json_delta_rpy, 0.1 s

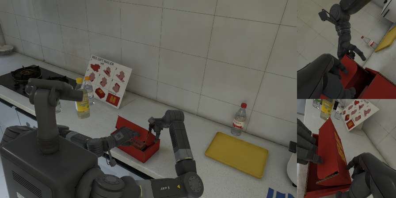R 545 -105 923, -10 15 -98, 62 78 6, 40, tips 15 9 124, 15 84 126, 6 44 74, -10 40 66, -22 39 59. L 464 -46 926, 76 -10 -64, -54 44 -71, 23, tips 15 -20 124, 15 -72 125, 7 -44 74, -10 -40 66, -21 -39 60. Base. Camera -292 -544 1702, 75 43 -51, 51 -86 4

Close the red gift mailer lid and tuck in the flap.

{"right": {"position": {"x": -0.5, "y": 1.0, "z": -2.5}, "rotation": {"roll": -0.1, "pitch": -0.9, "yaw": 0.2}}, "left": {"position": {"x": -3.0, "y": 0.3, "z": -4.0}, "rotation": {"roll": 0.4, "pitch": 1.4, "yaw": 0.1}, "grip": 0.27, "index": {"index_x": -0.3, "index_y": -1.1, "index_z": 0.3}}}
